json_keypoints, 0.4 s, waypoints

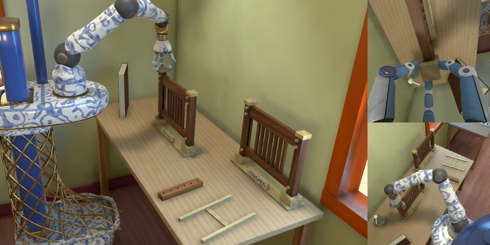R 528 133 1019, 4 0 -100, -81 59 -3, 44, tips 0 -31 146, 26 15 146, -25 14 146. Base. Camera 6 -1686 1635, 30 85 -44, 95 -32 4
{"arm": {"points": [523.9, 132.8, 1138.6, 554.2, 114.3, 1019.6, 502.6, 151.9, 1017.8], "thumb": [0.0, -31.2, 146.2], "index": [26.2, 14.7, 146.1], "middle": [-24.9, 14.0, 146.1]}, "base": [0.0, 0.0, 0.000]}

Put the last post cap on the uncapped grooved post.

{"arm": {"points": [524.0, 133.9, 1127.9, 548.5, 119.8, 1008.7, 508.8, 148.7, 1007.3], "thumb": [0.0, -21.9, 143.7], "index": [16.0, 7.0, 142.1], "middle": [-14.6, 6.6, 142.1]}}
